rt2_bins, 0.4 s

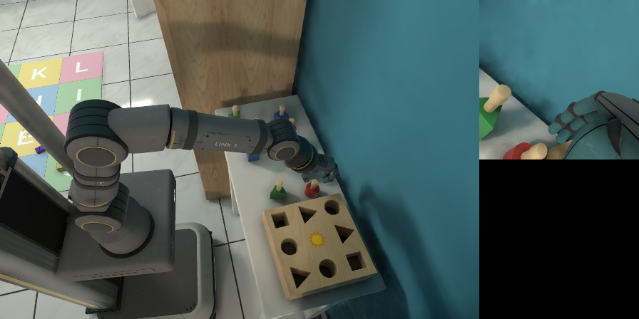R 559 32 80, 0 0 -100, 100 0 0, 31, tips 13 17 104, 20 60 105, 5 60 105. Base. Camera 355 -315 725, 3 55 -84, 100 -10 -3

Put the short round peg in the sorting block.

0 128 128 116 128 128 128 231 128 134 128 128 122 128 128 122 128 128 128 128
